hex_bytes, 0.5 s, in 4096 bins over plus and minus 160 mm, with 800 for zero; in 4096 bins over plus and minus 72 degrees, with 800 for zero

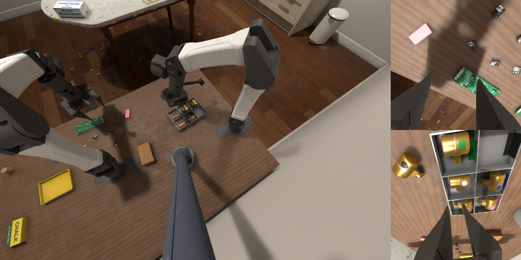R -74 552 356, -23 95 -19, 64 0 -77, 24. L -448 527 290, 3 100 -2, -61 0 -79, 75. Camera 619, 0 93 36, 100 0 0

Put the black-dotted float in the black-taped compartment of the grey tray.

A0C57B79C7157F1528AEC800800800800800800000
